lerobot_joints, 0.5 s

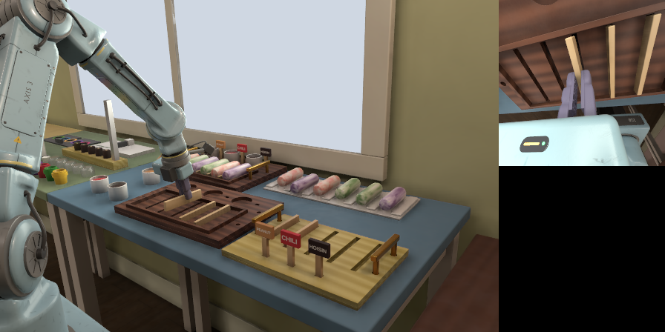R joints -44 31 -36 117 25 33 155, 521 126 61, 22 1 -98, 5 -100 0, 7. Torso joints 486. Base. Camera -89 -628 415, 72 63 -29, 65 -76 -5
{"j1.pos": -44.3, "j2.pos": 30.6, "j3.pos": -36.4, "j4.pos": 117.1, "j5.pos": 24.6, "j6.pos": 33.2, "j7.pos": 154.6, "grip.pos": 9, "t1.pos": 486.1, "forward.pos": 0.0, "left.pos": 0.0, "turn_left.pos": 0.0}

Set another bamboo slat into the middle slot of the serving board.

{"j1.pos": -42.5, "j2.pos": 32.0, "j3.pos": -34.2, "j4.pos": 117.8, "j5.pos": 27.5, "j6.pos": 30.5, "j7.pos": 153.3, "grip.pos": 0, "t1.pos": 486.1, "forward.pos": 0.0, "left.pos": 0.1, "turn_left.pos": 0.0}
